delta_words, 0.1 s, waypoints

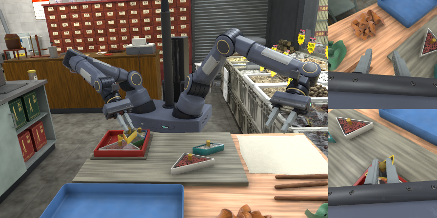R -159 398 900, 46 65 -61, -80 0 -60, 14. L 334 338 722, -62 59 -51, -64 0 77, 40. Camera 538, -2 34 94, 100 5 0

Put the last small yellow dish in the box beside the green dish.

R right 22 down 18 away 23 ccw 12 close 13 L right 0 cw 1
